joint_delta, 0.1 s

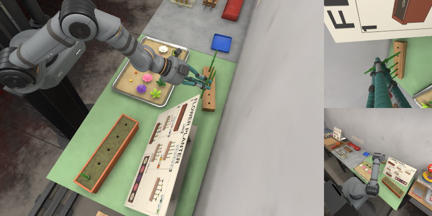R joints 56 -88 50 96 27 -32 56, 728 175 192, 81 32 -49, -21 -62 -75, 13. Torso joints 779. Base. Camera 715 -353 871, -15 45 -88, 93 37 3

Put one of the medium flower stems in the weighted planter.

R507472409589641479424495 B500500500
